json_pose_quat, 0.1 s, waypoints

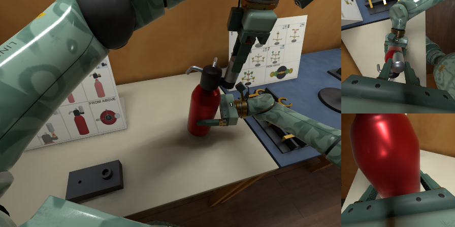R 503 -1 981, -15 97 -21, 99 15 -1, 94. L 500 -61 1189, 0 1 -100, -100 -8 0, 33. Base. Camera 132 18 1397, 62 15 -77, 24 -97 0
{"right": {"position": [0.503, -0.001, 0.981], "rotation": [0.479, -0.508, -0.588, -0.409], "gripper": 0.094}, "left": {"position": [0.500, -0.061, 1.189], "rotation": [0.001, -0.734, 0.680, 0.003], "gripper": 0.033}, "base": [0.000, 0.000, 0.000]}

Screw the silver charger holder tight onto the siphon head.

{"right": {"position": [0.504, 0.000, 0.981], "rotation": [0.476, -0.508, -0.590, -0.408], "gripper": 0.081}, "left": {"position": [0.499, -0.061, 1.189], "rotation": [-0.002, -0.357, 0.934, 0.005], "gripper": 0.019}}
